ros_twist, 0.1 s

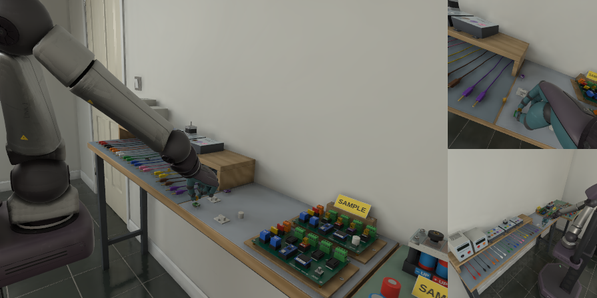R 424 -112 36, 6 34 -94, 100 -5 4, 0, tips 15 37 124, 16 57 126, 7 44 66, -10 42 59, -21 41 53. Base. Camera -24 -720 375, 65 72 -24, 75 -66 6

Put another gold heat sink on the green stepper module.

twist: {linear: {x: -0.006, y: 0.005, z: -0.024}, angular: {x: -0.02, y: 0.13, z: -0.09}}
gripper: {position: 0.000}
thumb: {thumb_x: 0.000, thumb_y: 0.000, thumb_z: 0.000}
index: {index_x: 0.000, index_y: 0.000, index_z: 0.000}
middle: {middle_x: 0.000, middle_y: 0.000, middle_z: 0.000}
ring: {ring_x: 0.000, ring_y: 0.000, ring_z: 0.000}
little: {little_x: 0.000, little_y: 0.000, little_z: 0.000}
cmd_vel: {linear: {x: 0.000, y: 0.000}, angular: {z: 0.00}}
